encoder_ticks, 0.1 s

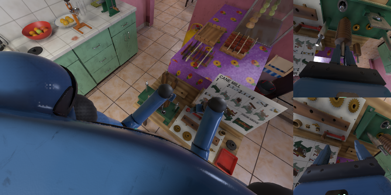R joints -4 0 123 0 -112 -11, 446 -189 1013, 19 1 -98, -26 96 -4, 76. L joints -29 2 121 -6 -96 12, 469 27 1030, 43 -12 -90, 26 97 0, 16. Torso joints 791. Base. Camera 89 26 1697, 41 19 -89, 41 -91 0
2000,2047,3443,2047,778,1921,76,1719,2066,3420,1980,950,2184,16,791,0,0,2048

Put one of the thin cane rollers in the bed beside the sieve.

2000,2047,3444,2047,778,1921,76,1715,2064,3414,1973,956,2184,0,791,0,0,2048
